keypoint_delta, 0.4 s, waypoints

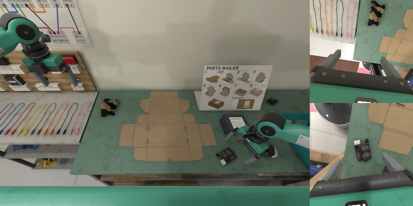R 388 618 231, -12 99 -5, -41 0 91, 110. L -390 364 411, 0 100 0, 100 0 0, 110. Base. Head 0 50. Camera 739, 0 77 64, 100 0 0

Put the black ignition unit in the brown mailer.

R500500500 L506517508493499505507499502 B500500500
